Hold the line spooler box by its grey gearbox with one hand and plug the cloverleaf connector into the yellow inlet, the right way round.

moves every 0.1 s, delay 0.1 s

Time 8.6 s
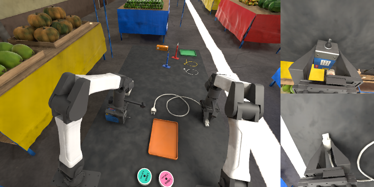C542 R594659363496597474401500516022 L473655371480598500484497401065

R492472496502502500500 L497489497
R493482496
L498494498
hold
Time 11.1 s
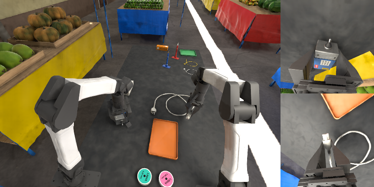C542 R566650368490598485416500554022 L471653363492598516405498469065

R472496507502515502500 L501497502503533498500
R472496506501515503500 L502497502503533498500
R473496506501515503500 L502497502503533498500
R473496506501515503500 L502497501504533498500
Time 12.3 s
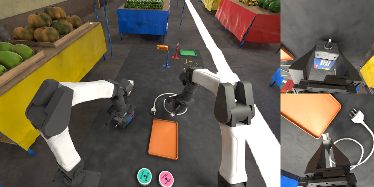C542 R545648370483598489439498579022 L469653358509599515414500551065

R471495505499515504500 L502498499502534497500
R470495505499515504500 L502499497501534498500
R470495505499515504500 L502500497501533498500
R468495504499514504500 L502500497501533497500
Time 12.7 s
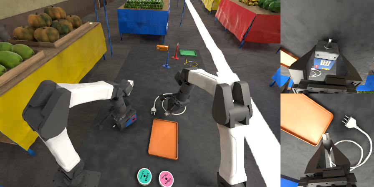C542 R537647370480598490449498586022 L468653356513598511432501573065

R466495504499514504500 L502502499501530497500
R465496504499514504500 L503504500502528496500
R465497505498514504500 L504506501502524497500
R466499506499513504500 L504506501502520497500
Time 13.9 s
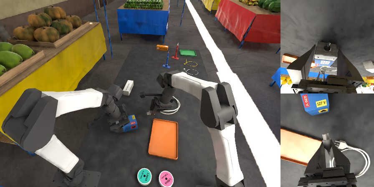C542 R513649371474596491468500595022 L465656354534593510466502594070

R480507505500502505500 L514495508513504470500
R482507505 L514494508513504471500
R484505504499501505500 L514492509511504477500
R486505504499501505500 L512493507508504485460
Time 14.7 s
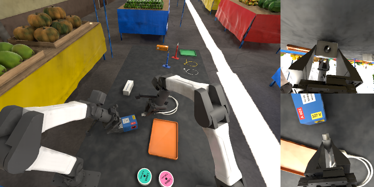C542 R505653372470595490469500595022 L467657354563575520467503594065

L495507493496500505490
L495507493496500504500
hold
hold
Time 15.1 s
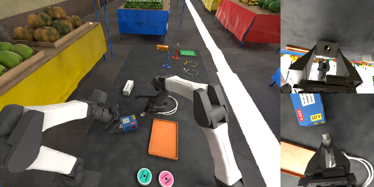C542 R504654372469594490470500595022 L467657354561576519466503594065

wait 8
R497499499501500499500 L497504495498500502500
R498499498502500495500 L499501497499500501510
R497500494503500491500 L503500498499500499508
R498501493503500488500 L507500499500500497500
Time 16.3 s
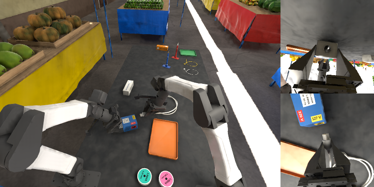C542 R504654372469594490469500595022 L467657354561576519466503594067

R498502492504501487500 L509499500500500495500
R498503493504501486500 L511498502501499494500
R499504494504501487500 L512497504501499493500
R500504496503501488500 L511497504
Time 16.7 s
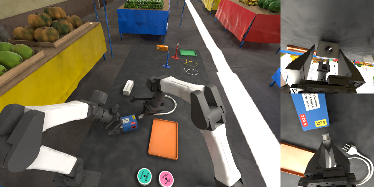C542 R502654369479597492467500595022 L468657353563576519466504594073

R501505497503501489500 L509498503501500495500
R501505497502502491500 L507498502501500496460
R501505497501502492500 L505499501500500497460
R501504498501502493500 L503500499499500498460
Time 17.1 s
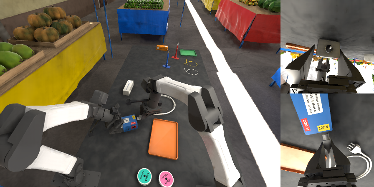C542 R500655368488599496467500594022 L470657354565573520466504594069

R500503499 L497504494496499503490
L492509489493498508490
R501502499500501497500 L491510488492497509490
hold
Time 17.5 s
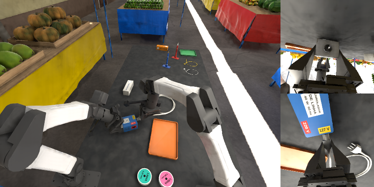C542 R500655367492600497468500595022 L470657355565573521466504594065

R501502500 L491510488493498507500
L491509488
hold
hold
hold
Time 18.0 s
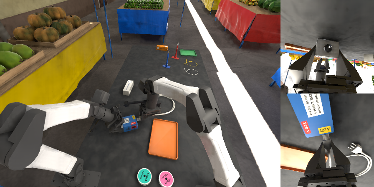C542 R500656367493600497468501595022 L469657355562576520465504594065

R498502502501501499500
R496502504
R496502504501500500500
hold
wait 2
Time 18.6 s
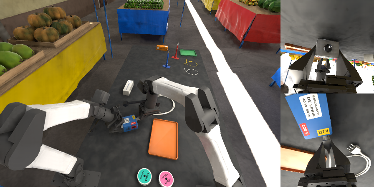C542 R499656368493600497468500595022 L469657355562576520465504594065

hold
R499501501
R496501500
R493500499501499501500
R492497499500499502500
R491494500500500504500
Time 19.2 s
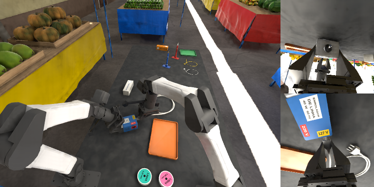C542 R498656367493600498467500594022 L469657355562576520465504594065

R490492500500500505500
R489491499500500507500
R487490498498498510500
R485489497496497513500
R483489498495496517500
R481489498495495520500
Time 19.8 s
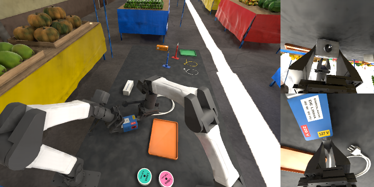C542 R498655367492600497467500594022 L469657354562576520465504594065

R480490498496496522500
R479491498497496521500
R479493497498497517500
R478495496498498514500
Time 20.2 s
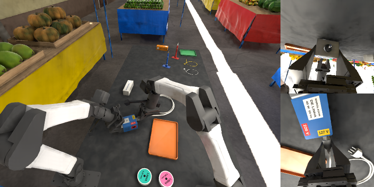C542 R497656367482598492466501594022 L469657354562576520465504594065

R481495496
hold
hold
hold
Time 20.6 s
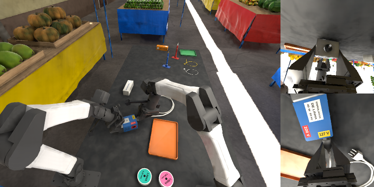C542 R496657367477597492465500594022 L469657354562576520464504593065

R470487489496497515500 L501502498500502500500
R457481483493495521500 L510495507505505495500
R448477480492494527500 L515490512508507492500
R444474479491493531500 L519487516510508490500
R443471478 L520485517511508489500
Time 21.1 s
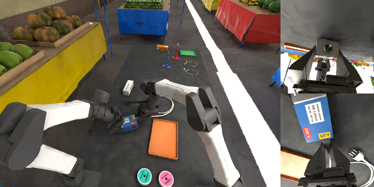C542 R494657366476597492465499594022 L470657355563575520464505593065

R441469477491493531500 L521484518512508489500
R439467477491493530500 L520484518512508489500
R438465477492493530500
R439464479492492532500
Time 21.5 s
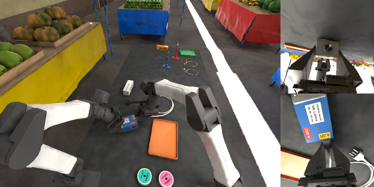C542 R493656365476597491464499593022 L470656355563575520465505594065

R444465482493492534500 L520485517
R454471486494493530500 L516489514510507492500
R463479491496494524500 L511494510507505495500
R472486495497495517500 L506498506505504497500
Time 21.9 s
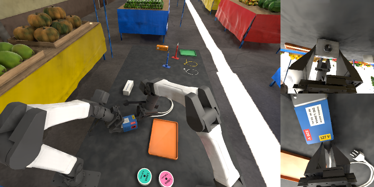C542 R492656365476597492465499593022 L470657355563575520465505594065

R481492499499497511500 L501502501502503500500
R491497502500498505500 L496505497500502503500
R501500505501499500500 L492507494498501505500
R506502507502499498500 L490508491497501506500
R510503508503500496500 L488509490496500507500
R510503507
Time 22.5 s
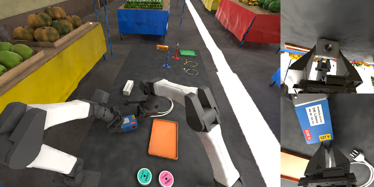C542 R494657367477597492465499594022 L469657355563575520465505593065

L489509489
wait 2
R490496498500498505500 L501502497501503500500
R474488492497496512500 L512494505506506495500
R461481486495494520500 L522484514512509489500
R450473483492493527500 L530475522516511484500
R436465477490492535500 L534471525518512482500
R424458472488491541500 L535469527519513481500
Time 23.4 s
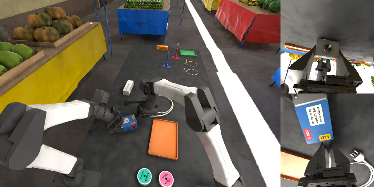C542 R493656366477597492464500593022 L470657355563575520465505594065

R421455471488491541500 L535469527520513481500
R422453473
R425452474490490542500
R431453477491490543500 L534471525519513482500
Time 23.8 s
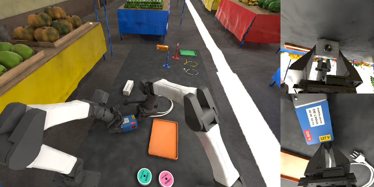C542 R491656365476597490463501593022 L470656355564574520465505593065

R442461483493492538500 L528477521516511486500
R455471489495494530500 L520485516512509490500
R468479494497496522500 L512492509508507494500
R480487498499497514500 L505498502504505498500
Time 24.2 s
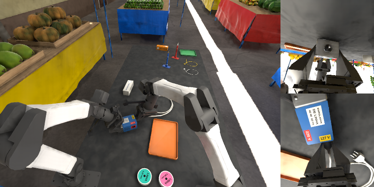C542 R491656365476597491463500593022 L470656355564574520465505593065

R494494502501499506500 L497503496501503502500
R505499506503500500500 L491507491498502505500
R510502507503500497500 L488510489496502507500
R512504507503500495500 L487511487495501508500
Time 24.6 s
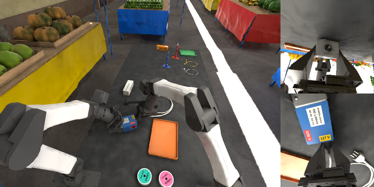C542 R493656366476597492464499593022 L469657355563575520464505593065

R511504506
R509503504503499495500
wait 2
R503500504502498499500 L495504494498502503500
R499497504502498503528 L500499500501502500510
R498496504 L501498502502502499500
hold
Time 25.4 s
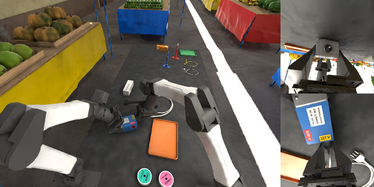C542 R494657367477597493465499594037 L469657354563575520465505593075

hold
R499496501 L501498501
R502489500 L499491500
R506480500500499501500 L496483498500501500500
R513467499 L494472496
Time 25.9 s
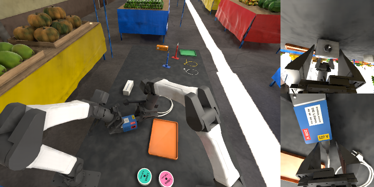C542 R494656368476597494465497594050 L469656355563575521465504594075

R520458496 L492465493498501500500
R526455492498498500500 L491462489
R528456488 L489461486
R526461486 L489464484
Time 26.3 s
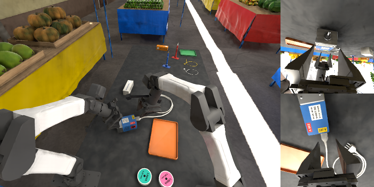C542 R498646370475597496465495594050 L467646356563574524464501593075

R523467485 L489469482
R516477486 L492480483
hold
hold
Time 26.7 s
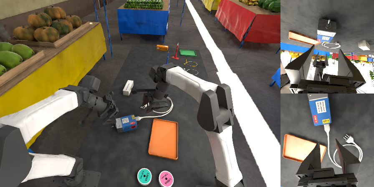C542 R505636368475597495465496594050 L464635355563574524464501593075

hold
hold
hold
hold
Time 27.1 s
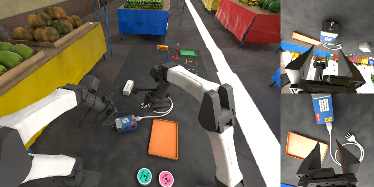C542 R506635366476597494464497593050 L463635353562575520464504593075

hold
hold
hold
hold
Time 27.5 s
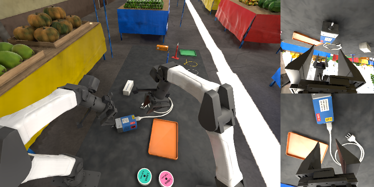C542 R506635366476597493464497593050 L463635352562576520464504593075

hold
hold
hold
hold
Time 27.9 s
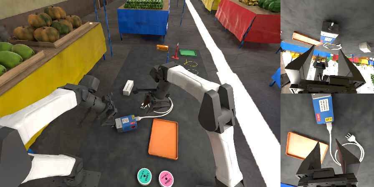C542 R506635366476597493464497593050 L463635352562576520464504593075

done
